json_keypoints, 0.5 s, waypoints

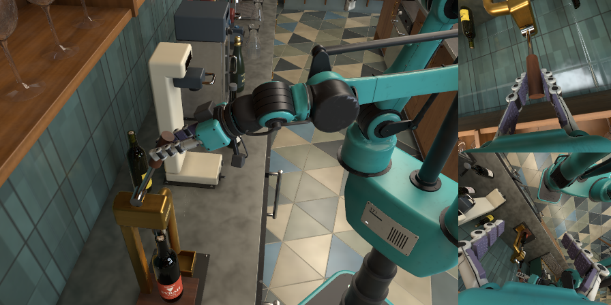R 216 -294 832, 0 0 -100, 0 100 0, 116. L 673 -291 639, 56 -64 -52, 77 63 5, 27. Camera 924 252 1151, -46 -58 -67, -79 62 0
{"right": {"points": [216.6, -294.0, 951.7, 216.5, -361.7, 831.5, 216.4, -225.7, 831.9]}, "left": {"points": [605.9, -213.5, 702.2, 691.2, -275.6, 640.4, 654.8, -305.5, 638.2]}}

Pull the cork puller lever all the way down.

{"right": {"points": [217.3, -294.0, 951.6, 217.4, -361.9, 831.6, 217.3, -225.9, 831.7]}, "left": {"points": [553.3, -164.2, 626.0, 645.1, -237.1, 594.1, 616.9, -261.6, 591.1]}}
